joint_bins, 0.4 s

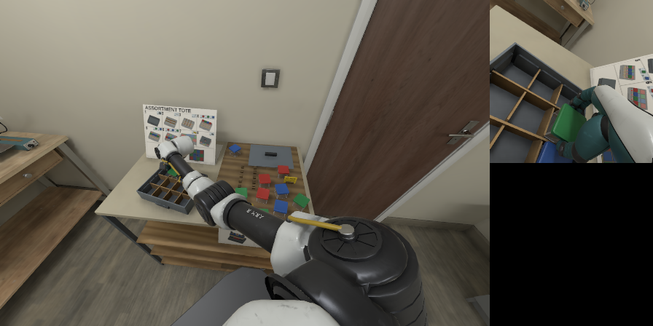R joints 55 -5 41 8 -59 -24, 705 -147 67, 4 -5 -100, 91 41 1, 47, tips 15 16 124, 23 78 125, 7 77 125, -10 41 60, -21 41 55. Torso joints 395. Base. Head -40 43. Camera 63 -55 661, 55 -46 -69, -64 -77 1

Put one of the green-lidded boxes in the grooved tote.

128 128 128 128 128 128 138 128 122 128 128 132 128 128 133 129 128 129 128 128 128 128 128 128 128 128 128 128
